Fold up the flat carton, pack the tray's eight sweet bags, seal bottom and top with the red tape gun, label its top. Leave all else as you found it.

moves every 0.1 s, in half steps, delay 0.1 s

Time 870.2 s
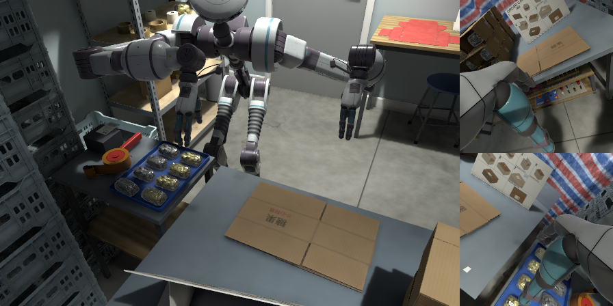C538 R458675505500600500470500404119t521486652i530630654m506630655e357634571 L599687524501600500530500595119t521513652i530370654m506370654e650696632

hold
R500496500e501508498 L500496500
R500486500e505524494 L500488500e498496495
R500474500e508528493 L500476500e497490492
R500464500e510518494 L500464500e497478492
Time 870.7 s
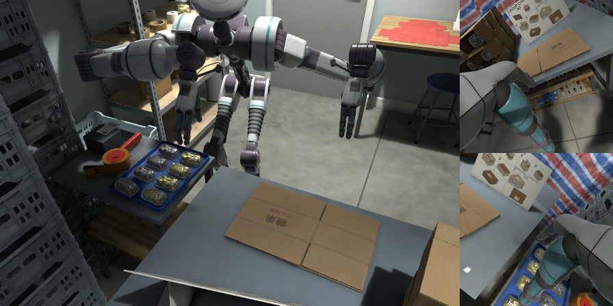C538 R458671505500600500471500404119t521486652i530630654m506630655e358638570 L599685524501600500530500595119t521513652i530370654m506370654e650695631

R500454500e512506497 L499454502e498468490
R499448502499500502500e513500495 L499446502e501464489
R500448500e512494497 L500446500e502462487
R500454500e512488499 L501454498500500500500e501464494
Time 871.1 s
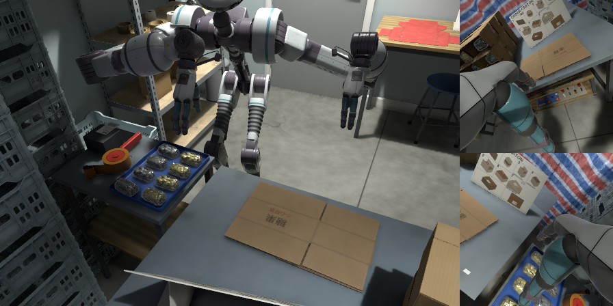C538 R458660505500600499470499404119t521486652i530630654m506630655e361638569 L599673525501600500530500595119t521513652i530370654m506370654e650687628

R502456501500500500500e511484501 L501456498e500464496
R500456500e511482501 L500456500e500464496
R500456500e509480500 L500456500e500464496
R500458500e509480500 L500458500e500464496
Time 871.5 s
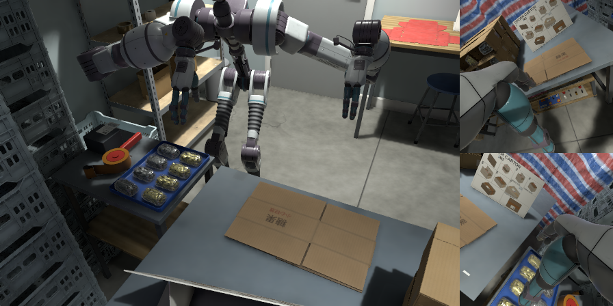C538 R458650505500600499470499404119t521486652i530630654m506630655e363634569 L599663524500600500530500595119t521513652i530370654m506370654e650679627

R500460500e511480501 L500458500e500466496
R501456498e511480501 L500456500e499464493
R501454498e511480501 L500454500e499464493
R500456500e513480502 L500456500e498464495
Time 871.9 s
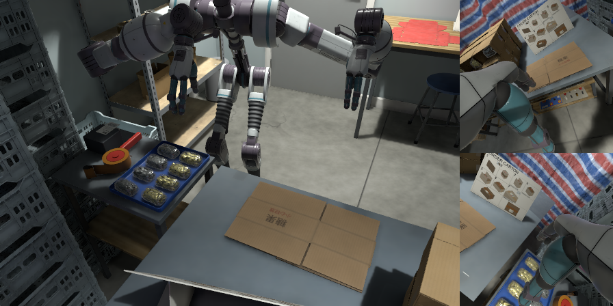C538 R458640505500600499471499404119t521486652i530630654m506630655e365629569 L599654524501600500530500596119t521513652i530370654m506370654e649671625

R500458500e512480503 L500456500e497464496
R500458500e513484504 L500456500e497462496
R500462500e515488505 L500460500e496464498
R500474500e514492509 L500472500e494470504
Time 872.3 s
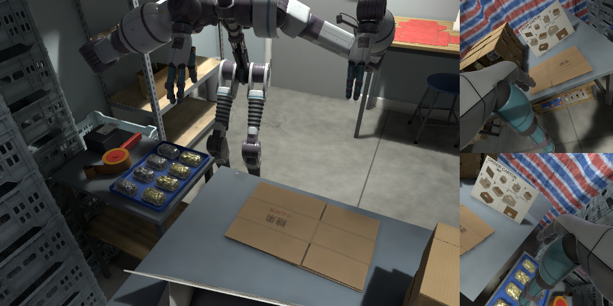C538 R458631505500600499470499404119t521486652i530630654m506630655e368626570 L599644524500600500530500595119t521513652i530370654m506370654e649663624

R500486500e515508505 L498484499e495484502
R498500499e516524499 L500496500e496496498
Re511522496 Le499502497
R501498498500500500500
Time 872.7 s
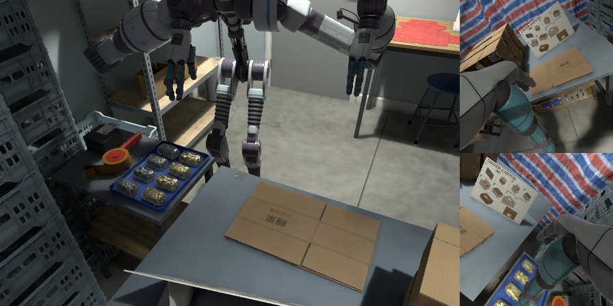C538 R458630505500600500470500404119t521486652i530630654m506630655e371629571 L599643524501600500530500595119t521513652i530370654m506370654e648661625

hold
hold
hold
B500501500
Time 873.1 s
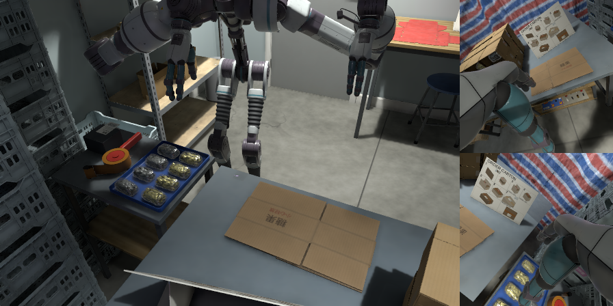C538 R458630505500600500470500404119t521486652i530630654m506630655e371629571 L599642524501600500530500595119t521513652i530370654m506370654e648661624

B499504500
B499507500
B498510500
B497513500
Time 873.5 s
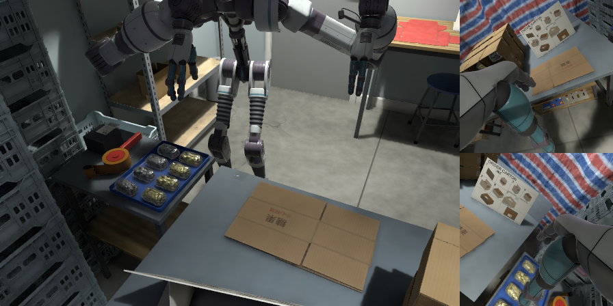C538 R460630505501600500470500404119t521486652i530630654m506630655e374629570 L601642524501600500530500596119t521513652i530370654m506370654e651661624

B497516500
B497519500
B496521500
B495523500
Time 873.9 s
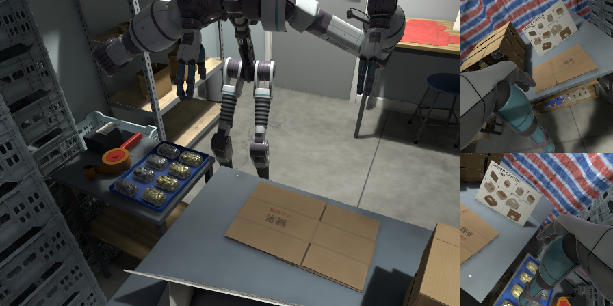C538 R468630504501600500470500404119t521486652i530630654m506630655e382629569 L609642523501600500530500595119t521513652i530370654m506370654e659661623

B495526500
B495528500
B495530500
B494531501
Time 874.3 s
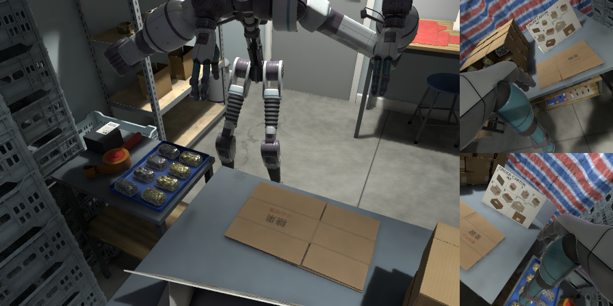C538 R481630503500600499470500404119t521486652i530630654m506630655e394629568 L622642522501600500530500596119t521513652i530370654m506370654e671661622

B493533501
B493535500
B493536500
B493537500
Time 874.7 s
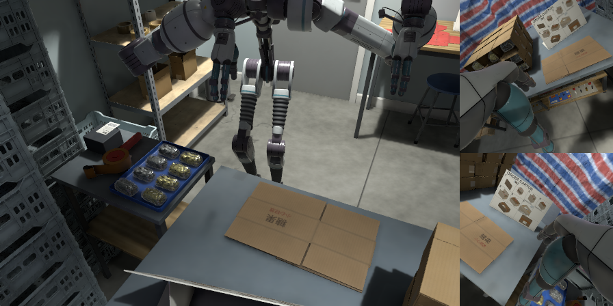C538 R496630501500600499471500404119t521486652i530630654m506630655e410629566 L637642521501600500530500596119t521513652i530370654m506370654e686661621

B493538500
B493539500
B493539500
L500500500 B493539500
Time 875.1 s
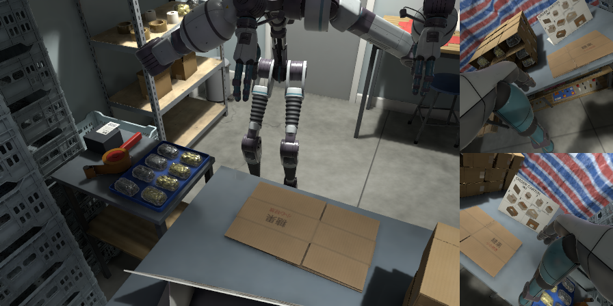C538 R514630499500600500471500404119t521486652i530630654m506630655e427629565 L655642519501600500530500596119t521513652i530370654m506370654e704661619

B492539500
B492539501
B493539501
B493538500
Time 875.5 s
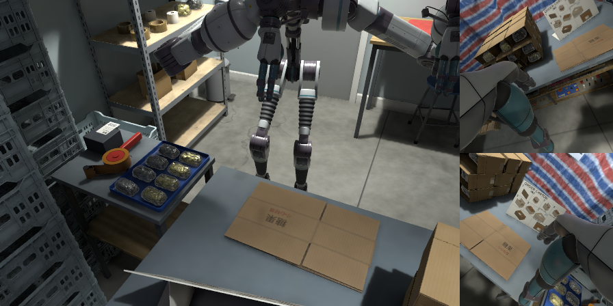C538 R531630497500600499471500404119t521486652i530630654m506630655e444629562 L672642517501600500529500596119t521514652i530370654m506370654e721661617

B493537500
B493536500
B494535500
B494533500
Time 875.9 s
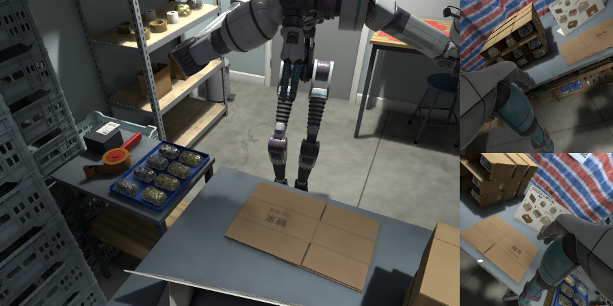C538 R547630496500600499471500404119t521486652i530630654m506630655e460629561 L688642515501600500529500596119t521513652i530370654m506370654e737661615

R500500500 B494531500
B494530500
B495528500
B495525500
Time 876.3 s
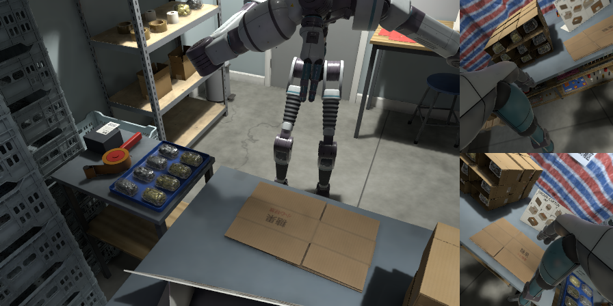C538 R561630494500600499471500404119t521486652i530630654m506630655e474629559 L702642514500600500529500596119t521513652i530370654m506370654e751661614

B496523500
B496520500
B496518500
B497515500
